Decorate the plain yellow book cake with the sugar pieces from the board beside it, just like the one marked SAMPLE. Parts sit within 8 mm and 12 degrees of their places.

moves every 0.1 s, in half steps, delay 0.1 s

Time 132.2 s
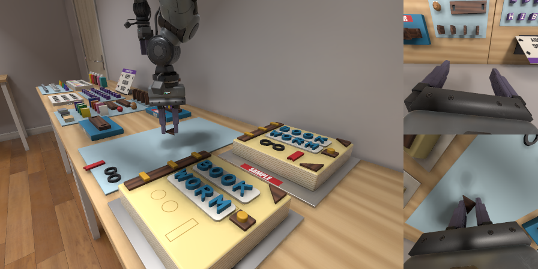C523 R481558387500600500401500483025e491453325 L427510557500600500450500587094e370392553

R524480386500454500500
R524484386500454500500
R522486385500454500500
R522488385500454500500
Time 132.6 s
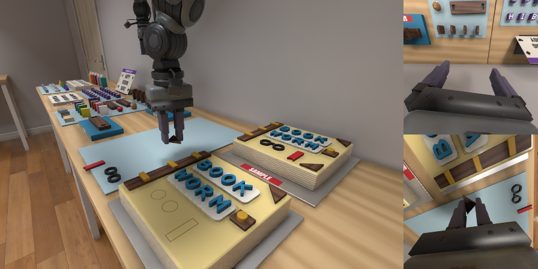C523 R487553358500600500415500447025e476435302 L427510557500600500450500587094e370392553

R524488386500454500500
R524490386500452500500
R523492383500452500500
R522494385500454500500
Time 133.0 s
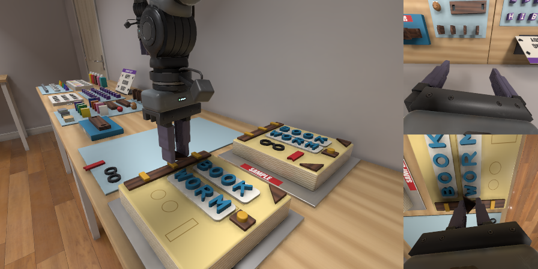C523 R491551336500600500436500423025e467426294 L427510557500600500450500587094e370392553

R522498385500454500500e464472481
R524502386500454500500e470482484
R524504386501454498500
R522510395501458498500
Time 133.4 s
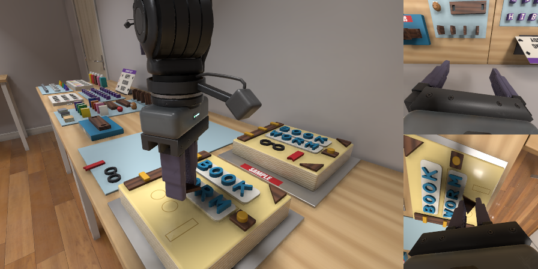C523 R497551310500600500466500406025e459420290 L427510557500600500450500587094e370392553

R515516410500462500500
R512516440498474499500
R508514464498486499500
R503508484
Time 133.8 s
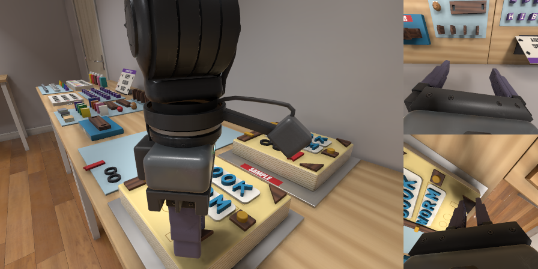C523 R500554293500600500489500401025e460420290 L427510557500600500450500587094e370391553

R500502496500498500500
hold
R499500502
hold
hold
